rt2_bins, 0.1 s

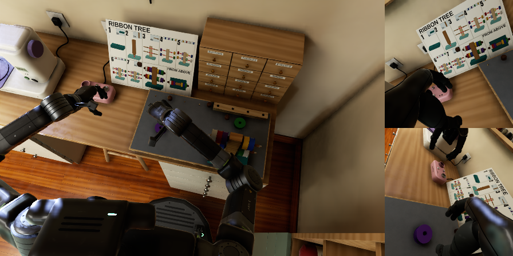R 467 72 149, 17 2 -99, 56 82 12, 58, tips 15 10 124, 23 83 126, 6 83 125, -10 40 66, -21 39 60. L 469 304 191, 6 -17 -98, -99 -10 -4, 58, tips 15 -10 124, 24 -83 125, 6 -83 126, -10 -40 66, -21 -39 59. Base. Camera 77 -132 1059, 38 7 -92, 18 -98 0

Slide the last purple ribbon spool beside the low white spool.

0 128 130 115 122 129 126 99 128 128 128 128 128 128 128 128 128 128 128 128 128 128 128 129 131 127 134 131 133 101 128 128 128 128 128 128 128 128 128 128 128 128 128 128 128 128 128 128
